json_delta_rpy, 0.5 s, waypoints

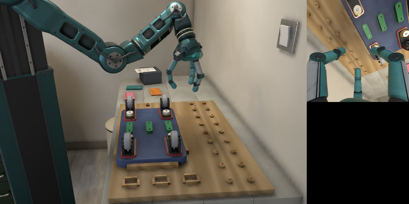R 276 472 1010, 0 -1 -100, -100 5 0, 70, tips 0 -43 152, 37 22 153, -38 22 152. Base. Camera 922 -137 1323, -75 53 -40, 59 81 -1

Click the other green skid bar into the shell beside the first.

{"arm": {"position": {"x": 0.9, "y": 2.6, "z": 2.4}, "rotation": {"roll": 0.2, "pitch": -0.1, "yaw": 0.0}, "grip": 0.48, "thumb": {"thumb_x": 0.0, "thumb_y": -0.2, "thumb_z": -0.2}, "index": {"index_x": -0.6, "index_y": -0.4, "index_z": -0.6}, "middle": {"middle_x": 0.3, "middle_y": 0.2, "middle_z": 0.1}}}
